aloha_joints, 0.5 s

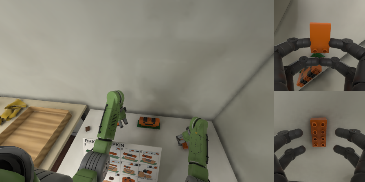R joints 14 -8 37 68 139 120 24, 467 -296 776, 0 0 -100, -19 98 0, 55, tips 19 -36 135, 18 35 135, -18 35 135, -18 -36 135. L joints -3 -9 55 69 119 151 -21, 496 170 906, 1 -2 -100, 78 62 -1, 25, tips 19 21 131, 18 -20 131, -18 -6 126, -18 7 126. Torso joints 734. Base. Camera 115 10 1585, 72 9 -69, 13 -99 0
[-0.052, -0.161, 0.965, 1.201, 2.076, 2.634, -0.358, 0.20, 0.019, 0.021, 0.131, 0.018, -0.020, 0.131, -0.018, -0.006, 0.126, -0.018, 0.007, 0.126, 0.251, -0.140, 0.651, 1.190, 2.430, 2.097, 0.418, 0.43, 0.019, -0.036, 0.135, 0.018, 0.035, 0.135, -0.018, 0.035, 0.135, -0.018, -0.036, 0.135, 0.734, 0.000, 0.000, 0.000]

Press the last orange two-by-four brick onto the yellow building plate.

[-0.249, 0.245, 0.590, 1.014, 2.430, 2.262, -0.354, 0.08, 0.019, 0.006, 0.123, 0.018, 0.005, 0.117, -0.018, 0.002, 0.120, -0.018, -0.002, 0.121, 0.252, -0.141, 0.651, 1.191, 2.431, 2.098, 0.417, 0.44, 0.019, -0.035, 0.135, 0.018, 0.035, 0.135, -0.018, 0.035, 0.135, -0.018, -0.035, 0.136, 0.734, 0.000, 0.000, 0.000]
